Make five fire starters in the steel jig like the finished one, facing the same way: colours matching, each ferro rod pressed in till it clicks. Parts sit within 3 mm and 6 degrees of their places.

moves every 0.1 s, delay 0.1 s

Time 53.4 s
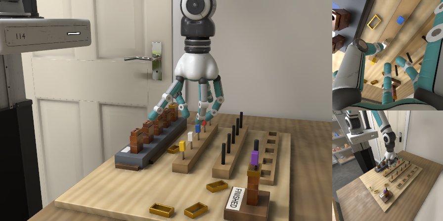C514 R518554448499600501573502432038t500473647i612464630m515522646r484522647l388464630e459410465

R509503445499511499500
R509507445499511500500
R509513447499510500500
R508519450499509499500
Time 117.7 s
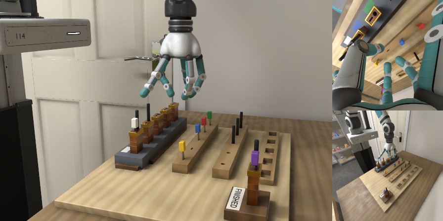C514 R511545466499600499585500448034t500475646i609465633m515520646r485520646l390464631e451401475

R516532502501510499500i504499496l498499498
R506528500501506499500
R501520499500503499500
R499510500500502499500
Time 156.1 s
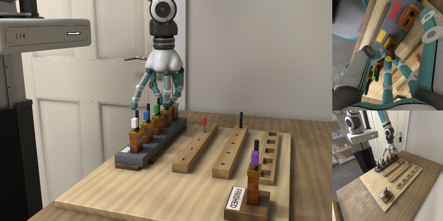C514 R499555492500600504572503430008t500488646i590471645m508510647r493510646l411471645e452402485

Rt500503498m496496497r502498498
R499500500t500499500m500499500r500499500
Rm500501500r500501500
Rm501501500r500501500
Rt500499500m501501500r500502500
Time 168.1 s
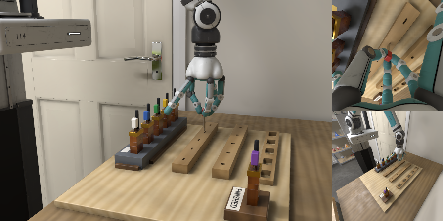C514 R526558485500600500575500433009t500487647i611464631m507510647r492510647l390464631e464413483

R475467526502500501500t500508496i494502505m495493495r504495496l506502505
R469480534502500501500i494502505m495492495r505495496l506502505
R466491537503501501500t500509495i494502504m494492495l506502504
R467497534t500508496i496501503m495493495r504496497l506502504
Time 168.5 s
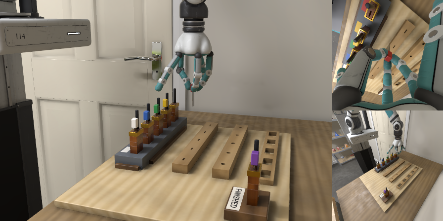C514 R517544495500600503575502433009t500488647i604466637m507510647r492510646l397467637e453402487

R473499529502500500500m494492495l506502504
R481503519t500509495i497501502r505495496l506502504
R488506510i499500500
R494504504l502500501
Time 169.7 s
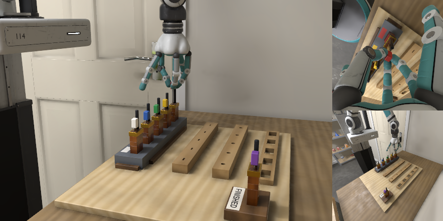C514 R505545508499600505574505433009t500488647i592470644m508510647r493510646l406469643e448400492

R499501500
R499503500
R499505499
hold
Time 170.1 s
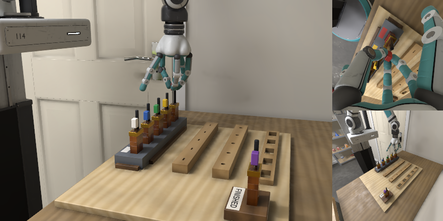C514 R505547508497600504574505433009t500488647i591470644m508510647r493510646l406469643e449401493

hold
R498499500
hold
hold
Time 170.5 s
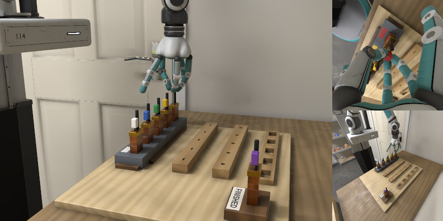C514 R505548508497600504574505433009t500488647i591470644m508510647r493510646l406469643e450401493

hold
R499507500
R499515500m495493495r504498498
R499517499
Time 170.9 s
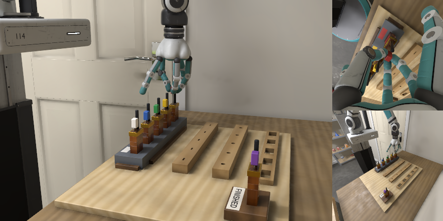C514 R505549508497600504574505433009t500488647i591470644m508510647r493510646l406469643e451402493

R498513499
R498507499
hold
hold
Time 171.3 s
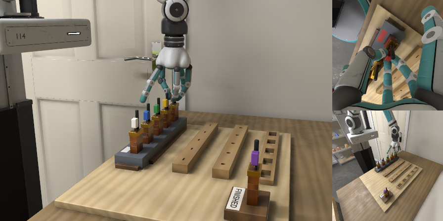C514 R505555508497600504574505433009t500488647i591470644m508510647r493510646l406469643e455405494

hold
R499500500t500503499m497496498r502499499
Rt500499500m500499500r500499500
Rm500501500r500501500
Rm500501500r499501500
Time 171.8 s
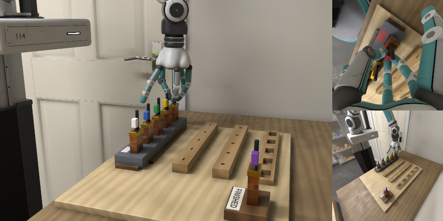C514 R505555508497600504574505433011t500486647i591470644m508511648r492511647l406469643e455405494

Rt500499500m501501500
R499498499m501501500r499502500
R499490499t500495500i501500499m503504499r497504500l499500499
R498480500500499500500t500492499i511496493m505506499r495507500l490497494
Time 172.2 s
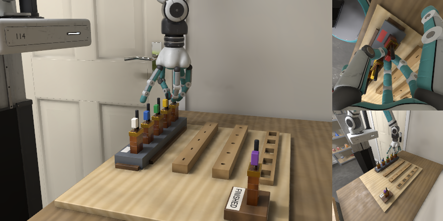C514 R505555508497600504574505433013t500485647i591470644m509512648r492512647l406469643e455405494

R498469500500497499500t500490499i515495491m506508499r494509500l488496492
R499460500499494499500t500489500i515495490m507509500r493510500l486496490
R501455500498487499500t500489500i511497491m507510500r493510500
R503454500498480499500i507498494l493498494
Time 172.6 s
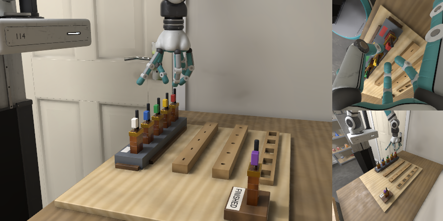C514 R505543508498600504577504436033t500475646i605466636m514519646r486520646l395466636e447399492

R505458501498479499500i505498495l496499497
R507464502499482499500i503499497l496499496
R507472502499487499500
R506480501499492499500l498499498
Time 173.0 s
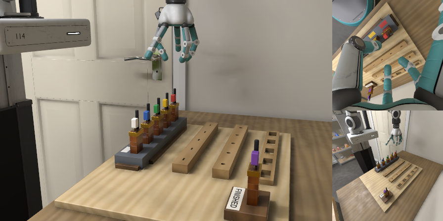C514 R508524509500600501593500463049t500467646i612464630m519526646r481527646l389464631e436392491

R503489500i501500500
hold
hold
hold
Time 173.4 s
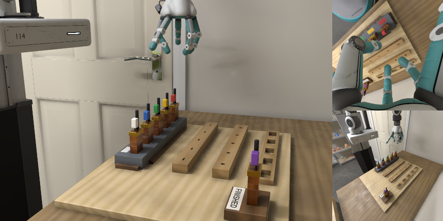C514 R509520509500600500594500467050t500467646i613463629m519526646r481527646l387463629e434391490

hold
hold
hold
hold
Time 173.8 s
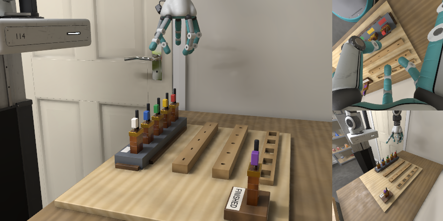C514 R509520509500600500594500467050t500467646i613463629m519526646r481527646l387463629e434391490

hold
hold
hold
hold
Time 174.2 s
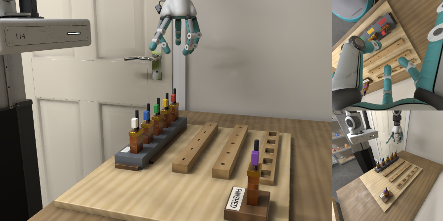C514 R509520509500600500594500467050t500467646i613463629m519526646r481527646l387463629e434391491

done
